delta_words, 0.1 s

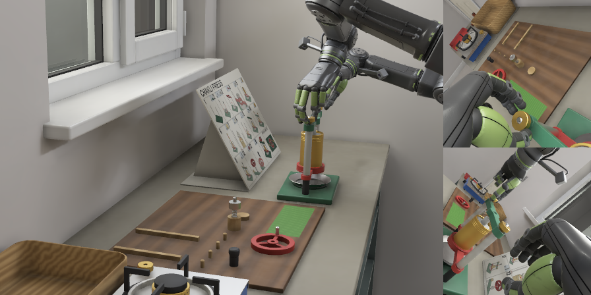R 305 381 2003, -44 80 -41, -36 -58 -73, 30, tips 15 25 124, 21 69 125, 4 70 125, -12 70 122, -28 72 109. L 225 369 1731, 0 100 0, 66 -1 75, 28, tips 15 -26 125, 24 -68 126, 7 -68 125, -10 -40 65, -22 -39 59. Base. Camera 588, 1 25 97, 100 -2 0

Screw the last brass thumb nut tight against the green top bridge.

R right 0 open 1t500500500i500501500m500500500l500500500 L right 0 tipaway 0 close 2t500499500i500502500m500502500r500500501l500500500 B500500500
